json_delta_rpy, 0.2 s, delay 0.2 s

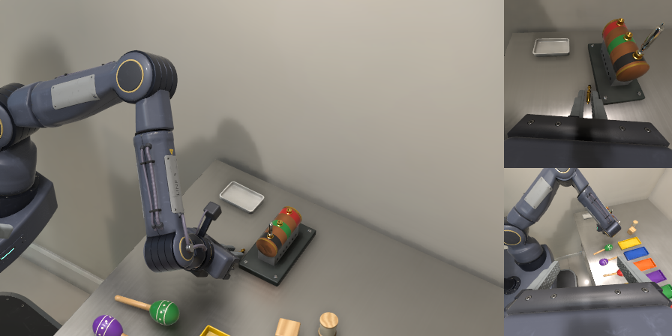R 363 -58 353, 12 72 -68, 99 -10 7, 110. L 536 336 15, 5 73 -68, 100 -7 0, 13. Camera 1206 -476 1320, -43 56 -71, 78 63 2

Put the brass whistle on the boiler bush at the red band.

{"left": {"position": {"x": 0.4, "y": -0.3, "z": 0.1}, "rotation": {"roll": 0.2, "pitch": -0.1, "yaw": 0.0}, "grip": 0.05}}
